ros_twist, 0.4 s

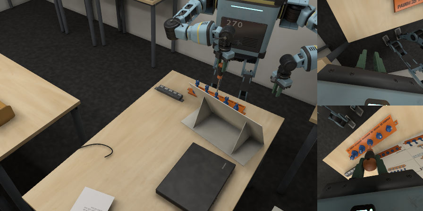R 386 -47 991, 0 1 -100, 60 80 1, 31. L 328 277 865, 0 0 -100, -71 -71 1, 21. Base. Camera 1688 98 1898, -67 -27 -69, -37 93 0

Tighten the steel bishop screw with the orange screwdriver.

right_twist: {linear: {x: 0.000, y: -0.002, z: 0.021}, angular: {x: 0.00, y: 0.01, z: 0.02}}
right_gripper: {position: 0.000}
left_twist: {linear: {x: 0.000, y: 0.000, z: 0.000}, angular: {x: 0.00, y: 0.00, z: 0.00}}
left_gripper: {position: 0.021}
cmd_vel: {linear: {x: 0.000, y: 0.000}, angular: {z: 0.000}}
